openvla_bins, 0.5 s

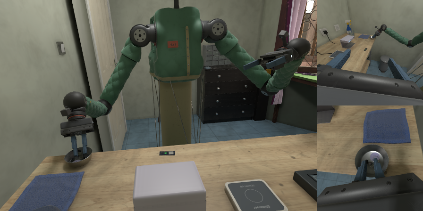R -290 172 639, 26 90 -36, -95 17 -28, 21. L 398 -159 699, -90 39 -17, -24 -15 96, 110. Camera 1241, -6 -94 -35

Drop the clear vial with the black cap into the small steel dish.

118 65 117 128 128 128 49 128 128 128 128 128 128 255
